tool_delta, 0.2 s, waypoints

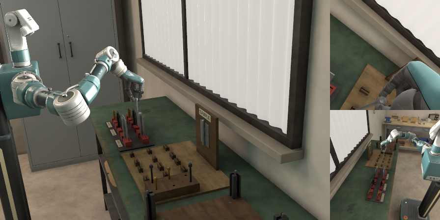R -151 444 1462, 1 100 0, 95 -1 32, 3, tips 15 34 124, 17 58 126, 6 45 63, -10 42 56, -22 42 51. Base. Camera 1490, -2 33 95, 100 6 0

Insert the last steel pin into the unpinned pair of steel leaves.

R553487490500500500498t502515495i501485495m500500500r500501500l500500500 B500500500
